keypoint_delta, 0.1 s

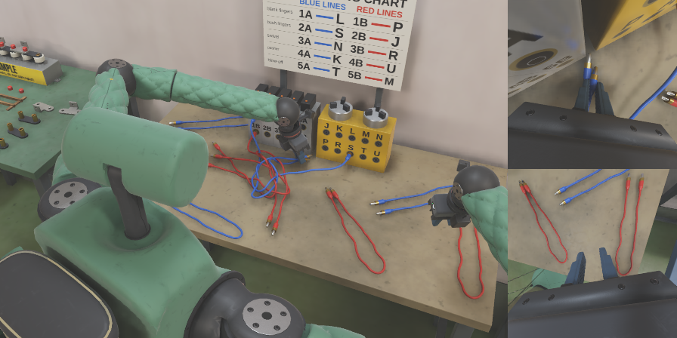R 428 899 852, -1 91 42, 100 0 3, 27. L 118 1050 1291, 25 96 13, 44 0 -90, 12. Base. Camera 1076, -2 65 76, 100 3 0

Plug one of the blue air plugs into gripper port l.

R500500500 L501467494497498514507499492 B500500500
